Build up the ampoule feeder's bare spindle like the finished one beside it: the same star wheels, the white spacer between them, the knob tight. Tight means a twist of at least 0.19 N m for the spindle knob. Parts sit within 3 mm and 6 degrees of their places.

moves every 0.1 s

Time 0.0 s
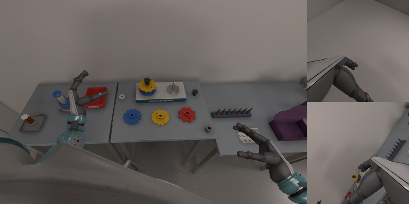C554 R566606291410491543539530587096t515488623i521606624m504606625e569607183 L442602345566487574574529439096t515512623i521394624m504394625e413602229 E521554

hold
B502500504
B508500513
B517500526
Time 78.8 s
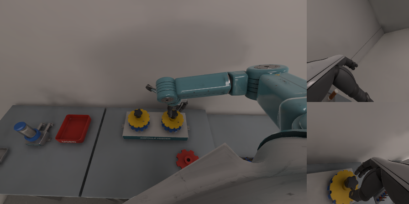C551 R524636345492599493578511562047t509515624i523575626m505578626e578571324 L377603261488487598594529516096t515512623i521394624m504394625e444602162 E472551

R499482494503482490500t505494500i498509499
R500487491504475487500t503498500i499503499
R501490489506471485500t502500500i500499500
R501491488509468484500e496493504
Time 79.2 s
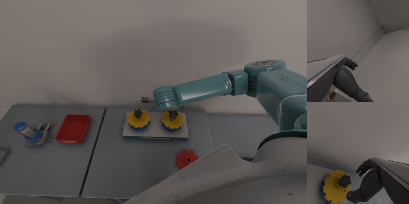C551 R525630341514599502548491587059t514510624i521584625m505584626e577569326 L377603261488487598594529516096t515512623i521394624m504394625e444602162 E472551

R501492487511467485500e498493504
R502492487512467486500e502494502
R503493486513466488500e506495500
R504493486514466490500e511493499
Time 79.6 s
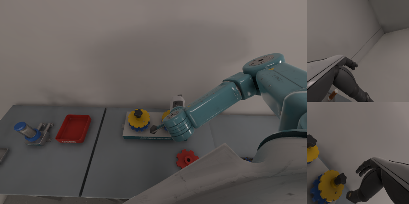C551 R527626336525592531496469595059t515510624i521583625m505584626e577566327 L377603261488487598594529516096t515512623i521394624m504394625e444602162 E472551

R504494486515465491500e521497492
R505493487516465493500e536500482
R506493487516464496500e551497471
R507493488517464498500e558490464
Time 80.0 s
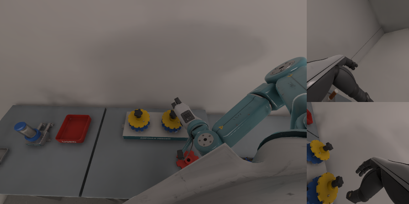C551 R528623332508579561448451570059t515510624i521583625m505584626e592565320 L377603261488487598594529516096t515512623i521394624m504394625e444602162 E472551

R507493489517465499500e553480464
R506494490515467500500e545474466
R505496492511474501500
R504498495507482501500
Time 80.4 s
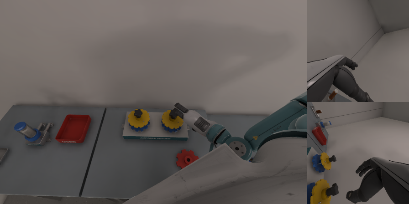C551 R529620328479566573426441532059t515510624i521583625m505584626e610557307 L377603261488487598594529516096t515512623i521394624m504394625e444602162 E472551

R502499499503491501500
hold
R500501501500500500500
hold
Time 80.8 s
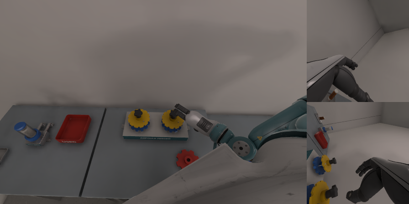C551 R530620328476564573425440528059t515510624i521583625m505584626e612554305 L377603261488487598594529516096t515512623i521394624m504394625e444602162 E472551

hold
hold
hold
hold
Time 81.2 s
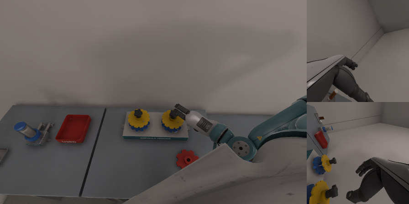C551 R530620328476564573425440528059t515510624i521583625m505584626e612554305 L377603261488487598594529516096t515512623i521394624m504394625e444602162 E472551

hold
hold
hold
hold
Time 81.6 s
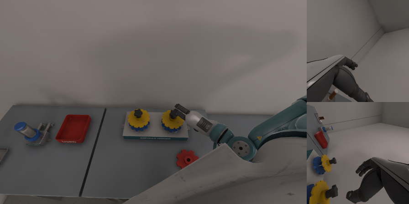C551 R530620328476564573425440528059t515510624i521583625m505584626e612554305 L377603261488487598594529516096t515512623i521394624m504394625e444602162 E472551

done
